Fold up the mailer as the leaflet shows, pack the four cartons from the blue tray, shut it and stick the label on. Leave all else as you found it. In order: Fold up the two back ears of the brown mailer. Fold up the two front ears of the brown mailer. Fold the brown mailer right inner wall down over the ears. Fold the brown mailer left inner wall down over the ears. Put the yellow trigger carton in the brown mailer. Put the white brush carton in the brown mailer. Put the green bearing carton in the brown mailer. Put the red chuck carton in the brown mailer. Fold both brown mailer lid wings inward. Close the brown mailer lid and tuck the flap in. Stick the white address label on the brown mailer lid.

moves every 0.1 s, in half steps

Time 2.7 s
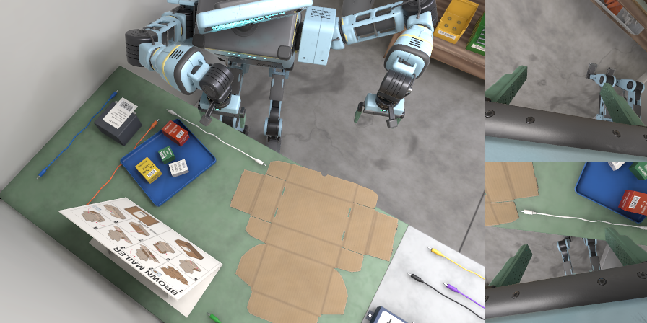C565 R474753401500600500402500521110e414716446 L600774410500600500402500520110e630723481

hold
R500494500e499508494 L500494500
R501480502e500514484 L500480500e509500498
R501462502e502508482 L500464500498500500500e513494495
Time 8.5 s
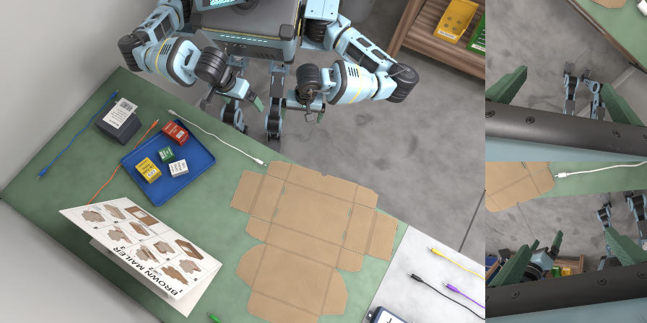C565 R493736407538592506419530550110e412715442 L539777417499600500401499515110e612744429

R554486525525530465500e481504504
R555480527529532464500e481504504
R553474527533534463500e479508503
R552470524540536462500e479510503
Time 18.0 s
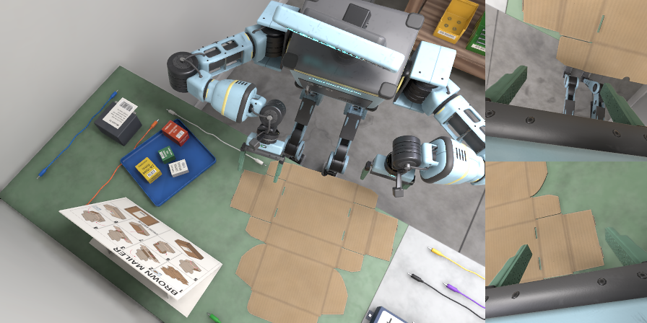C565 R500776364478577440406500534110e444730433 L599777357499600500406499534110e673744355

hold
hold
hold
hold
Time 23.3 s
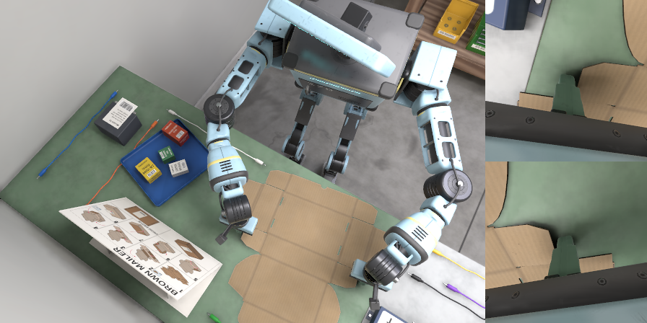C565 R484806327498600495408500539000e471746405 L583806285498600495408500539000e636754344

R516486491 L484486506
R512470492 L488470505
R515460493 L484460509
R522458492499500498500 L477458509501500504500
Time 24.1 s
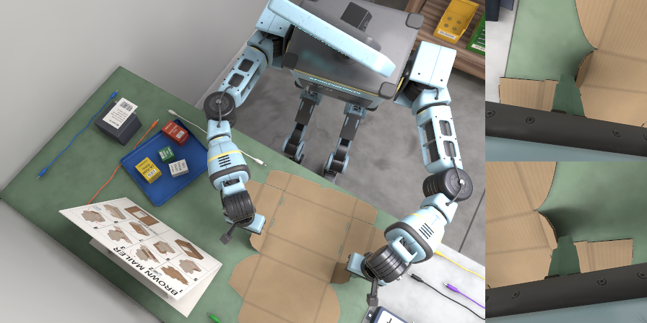C565 R495793322514598489409517538000e473742404 L572794289482598502409483538000e634751344

R549486477493500485500 L452488520507500515500
R552488477495500488500 L448488523505500512500e483498499
R554496477496500493500 L447496524504500507500e479498500
R554506477 L447506524501500504500
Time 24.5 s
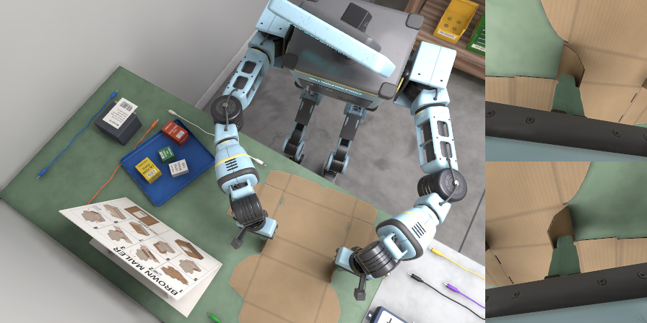C565 R506792317521597485411525538000e478742401 L561792294475597505411475537000e630751344

R548518480499500498500 L452518520500500503500
R543530482 L457528518
R532536486 L466536513
R525540489 L473540512
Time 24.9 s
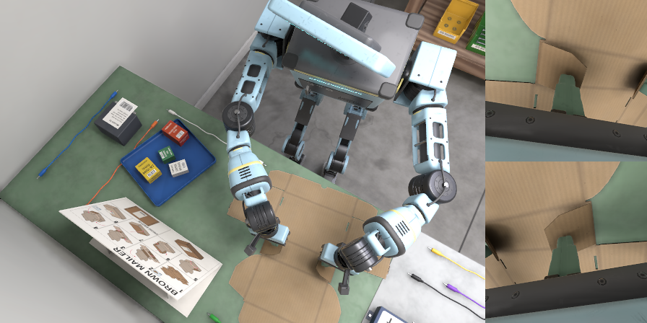C565 R515798313521597485411525538000e487745397 L553799298474597505411474538000e625754344

R518540493 L482540507
R510536497 L488536505
R506526498 L494526502
R502516499 L498518501
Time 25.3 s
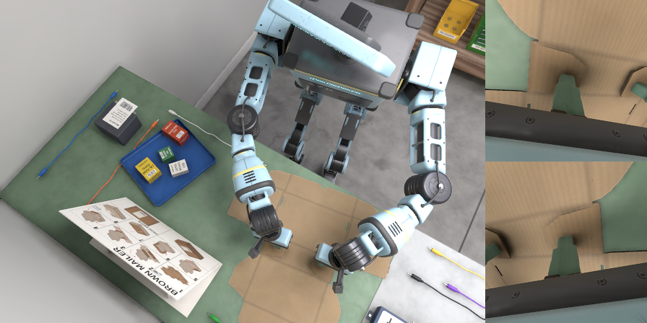C565 R517803313521597485411525538000e490749396 L551804298474596504411474538000e623758345

R502516499
R502512499 L498512501
R497492500503500503500 L504492499502500496500
R490468503504500507500 L512468495498500491500
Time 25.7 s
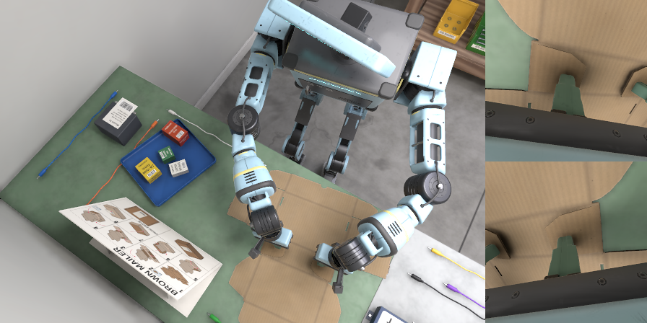C565 R517803313520597486411524538000e491748396 L551804298475597505411475538000e623757345

R477444509506500513500e498456501 L525444489494500487500
R465432517507500518500 L535432486492500481500
R457430518508500522500 L543432482490500479500e505446496
R453436522510500521500 L548436483490500479500
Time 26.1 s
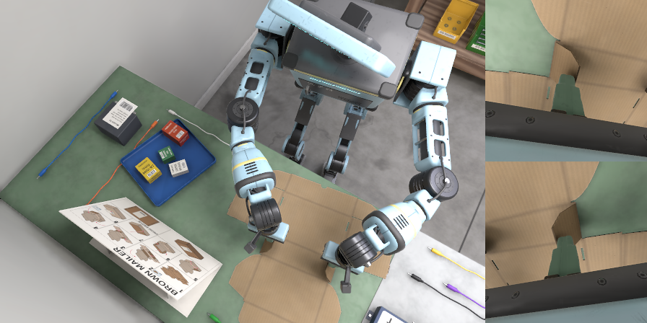C565 R509788316506599491408509539000e490739396 L559789295489599498408491539000e623748344

R457456539509500516500 L560456496493500482500
R460476561506500513500 L570476514494500487500
R468492577505500509500 L576492530498500491500
R480502588504500502500e406492551 L577502545502500496500
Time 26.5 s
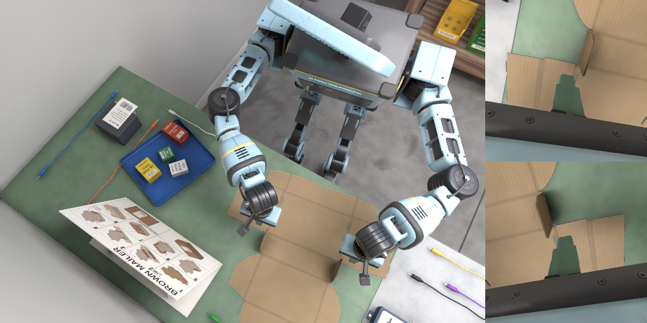C565 R501783327498600495408500539000e476734402 L572784298497600495408500539000e635745343

R489512596504500499500e412494557 L578514557503500497500
R495520599506500498500 L576520564504500499500
R499524601 L574522568506500498500
R500524599505500496500 L571524568506500498500e587508528
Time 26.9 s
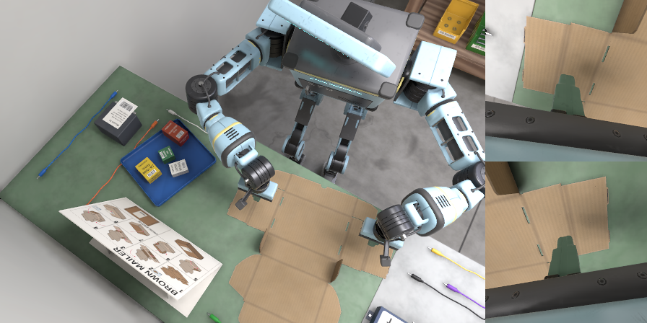C565 R500787351498600498408500539000e459734414 L590788313499600497408500539000e655749347

R502526598 L570528570
R508532596504500499500e455510549 L562532570504500499500
R517540591504500499500e466512540 L552538574
R527546585e475520529 L542546577503500500500
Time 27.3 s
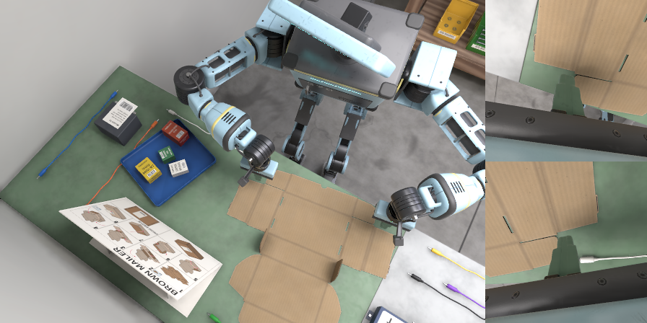C565 R502795371499600499408500539000e449737425 L603795329500600499408500539000e672751355

R525540563e484518519 L529540562
R512518529 L513518528
L502504506
hold
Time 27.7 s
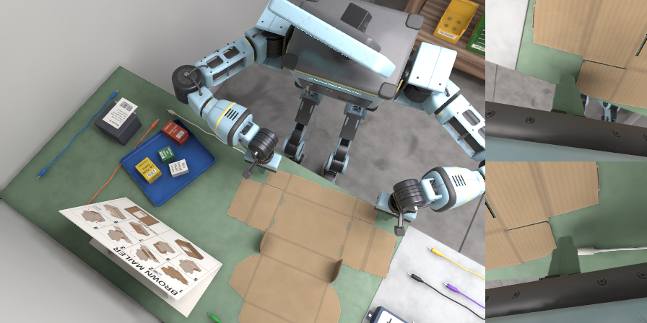C565 R504799377500600500408500539000e447739428 L606799335500600500408500539000e678752358

hold
hold
R504522499 L496522501
R506542498 L493542504
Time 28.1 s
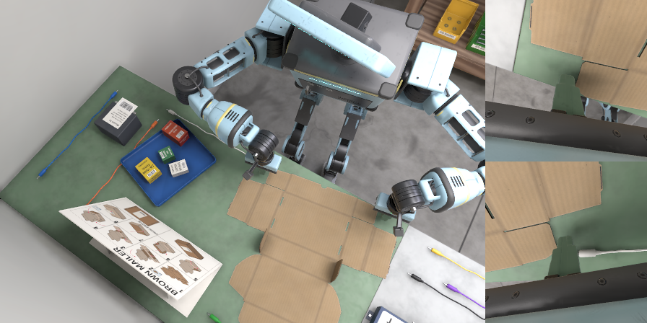C565 R505802377500600500408500539000e447740427 L605803335500600500408500539000e678753358

R506540498 L494540502
R506524498 L496524501
R506512498 L494512502
R507504496 L491504505
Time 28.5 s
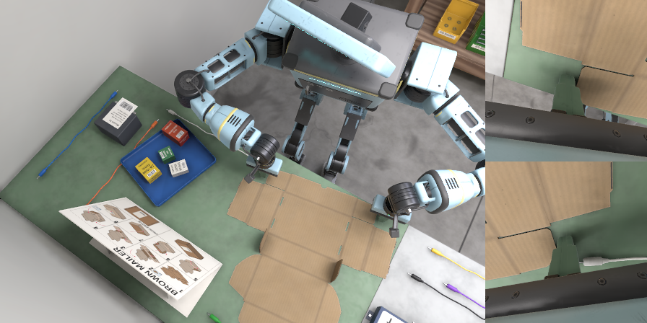C565 R506806377499600500408499539000e448743426 L604807335500600499408501539000e677755358

R512504495 L487504506
R513502494 L487504506501500502500
R512502495 L490502503
R506498498 L494500502
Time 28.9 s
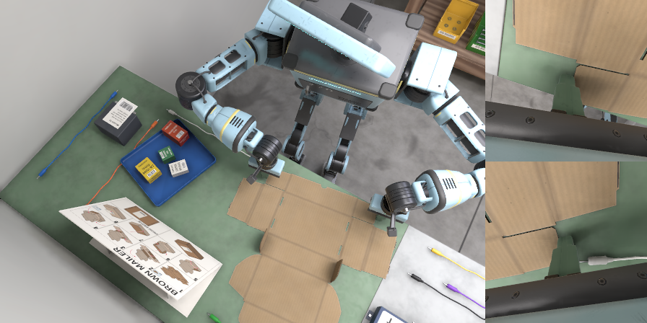C565 R507806376499600500408499539000e449743424 L603807336501600500408501539000e676756357

R504492499 L496492501
R504482499 L496482501
R506472498 L494472502
R509464495 L491466505
